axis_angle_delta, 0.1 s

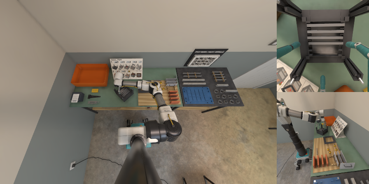R 558 173 897, 6 5 -100, -18 98 4, 135, tips 0 -77 199, 67 40 200, -57 33 200. Base. Camera 37 -6 1975, 39 -2 -92, -7 -100 0

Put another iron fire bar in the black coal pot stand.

position: 3.4 -3.6 2.5; rotation: 0.13 -0.12 -0.99 4.1; gripper: 13.9; thumb: 0.0 0.2 0.0; index: -0.1 -0.1 0.0; middle: -0.7 0.4 0.0
base: 0.0 0.0 0.0
